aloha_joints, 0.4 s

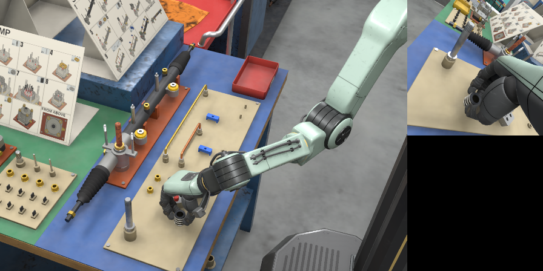R joints -56 25 79 -36 -94 72, 511 422 965, 0 0 -100, 93 -38 0, 21, tips 20 34 148, 31 74 150, 8 75 150, -14 52 67. Torso joints 786. Camera 276 1249 2034, 16 -72 -68, -96 -26 5
[-0.970, 0.436, 1.380, -0.634, -1.640, 1.253, 0.18, 0.020, 0.034, 0.148, 0.031, 0.074, 0.150, 0.008, 0.075, 0.150, -0.014, 0.052, 0.067, 0.786]

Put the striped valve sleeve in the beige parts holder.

[-0.994, 0.417, 1.334, -0.625, -1.577, 1.287, 0.05, 0.021, 0.049, 0.144, 0.030, 0.067, 0.148, 0.008, 0.067, 0.147, -0.014, 0.052, 0.067, 0.786]
